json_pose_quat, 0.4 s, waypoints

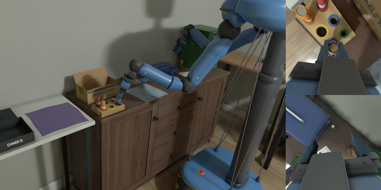R 716 -167 965, 29 32 -90, 74 -67 0, 94. L 440 648 879, 30 25 -92, 64 -77 0, 26. Base. Camera -543 1422 1511, 64 -63 -44, -67 -73 7
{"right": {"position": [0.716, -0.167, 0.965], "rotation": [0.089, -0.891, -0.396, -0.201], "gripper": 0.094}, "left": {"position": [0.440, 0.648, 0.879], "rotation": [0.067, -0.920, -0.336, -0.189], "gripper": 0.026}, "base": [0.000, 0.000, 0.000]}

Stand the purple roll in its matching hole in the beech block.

{"right": {"position": [0.717, -0.167, 0.965]}, "left": {"position": [0.439, 0.647, 0.855], "rotation": [0.068, -0.920, -0.336, -0.189], "gripper": 0.000}}
